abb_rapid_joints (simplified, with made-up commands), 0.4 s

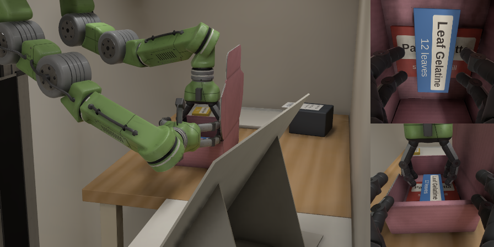R joints 21 14 43 16 131 -138 33, 533 -123 99, 1 100 -10, 100 -1 0, 112, tips 18 -65 147, 18 64 147, -18 64 147, -18 -64 147. L joints -24 5 59 40 47 -131 -109, 529 1 52, 0 0 -100, 100 1 0, 70, tips 19 43 147, 18 -43 147, -18 -43 147, -18 43 147. Torso joints 707. Base. Camera 867 -1421 464, -25 93 -25, 97 26 0
T_ROB_R: MoveAbsJ [21.2,14.4,42.5,16.0,130.7,-138.3,32.6], v10, fine, tool0;
T_ROB_R: g_MoveTo 112.5;
T_ROB_R: Set_thumb [18.0,-64.6,146.8];
T_ROB_R: Set_index [18.4,63.9,147.2];
T_ROB_R: Set_middle [-18.4,63.8,147.0];
T_ROB_R: Set_ring [-18.4,-64.2,147.0];
T_ROB_L: MoveAbsJ [-23.7,5.5,58.7,39.9,47.5,-130.6,-108.6], v10, fine, tool0;
T_ROB_L: g_MoveTo 70.1;
T_ROB_L: Set_thumb [18.6,43.1,146.7];
T_ROB_L: Set_index [18.4,-43.0,146.7];
T_ROB_L: Set_middle [-18.4,-43.1,146.8];
T_ROB_L: Set_ring [-18.4,42.9,146.6];
Set_torso [706.8];
Set_base [0.0,0.0,0.0];

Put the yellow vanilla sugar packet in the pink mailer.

T_ROB_R: MoveAbsJ [21.2,14.8,41.5,16.1,129.9,-138.1,31.7], v20, fine, tool0;
T_ROB_R: g_MoveTo 112.6;
T_ROB_R: Set_thumb [18.1,-64.1,146.8];
T_ROB_R: Set_index [18.4,64.3,147.1];
T_ROB_R: Set_middle [-18.4,64.8,146.0];
T_ROB_R: Set_ring [-18.4,-63.5,146.2];
T_ROB_L: MoveAbsJ [-17.9,-6.0,75.9,40.9,57.4,-144.1,-103.6], v200, fine, tool0;
T_ROB_L: g_MoveTo 64.5;
T_ROB_L: Set_thumb [18.6,42.0,146.7];
T_ROB_L: Set_index [18.4,-42.0,146.7];
T_ROB_L: Set_middle [-18.4,-42.0,146.8];
T_ROB_L: Set_ring [-18.4,41.9,146.6];
Set_base [-0.1,0.0,0.0];
